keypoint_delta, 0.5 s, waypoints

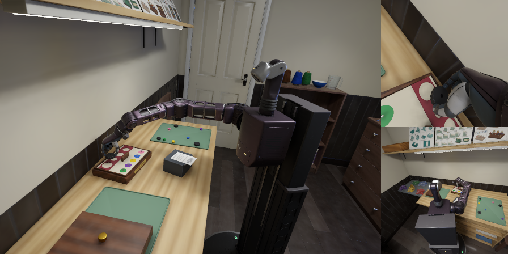R -341 578 902, 1 100 0, -100 1 -10, 25, tips 13 14 104, 13 65 105, 5 38 54, -8 35 48, -18 35 44. Base. Camera 669, 3 41 91, 100 -8 0

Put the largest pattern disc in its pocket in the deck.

R490523475482501498512500501t500508499i501492499m500500501r500500500l500500500 B500500500
